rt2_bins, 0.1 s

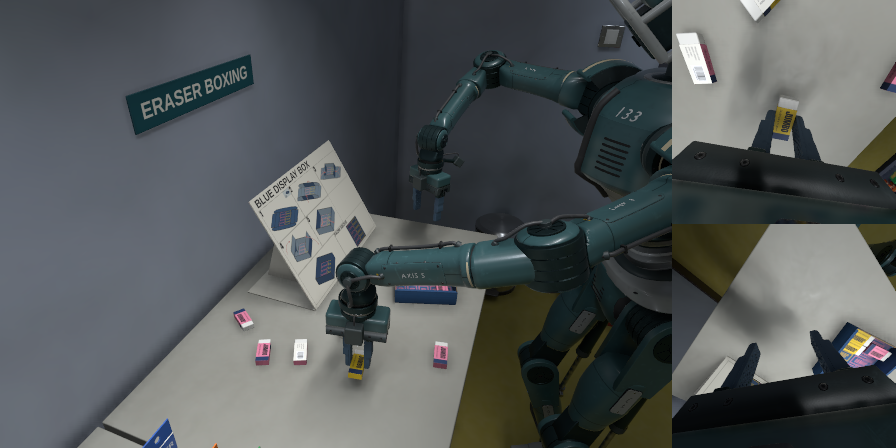R 440 -217 111, 0 0 -100, -64 77 0, 71. L 592 295 58, 0 1 -100, -99 12 0, 25. Base. Camera 539 937 728, 12 -86 -50, -99 -12 -3

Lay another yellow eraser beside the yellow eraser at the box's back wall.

0 128 128 128 128 128 128 91 122 113 131 128 128 96 206 128 128 128
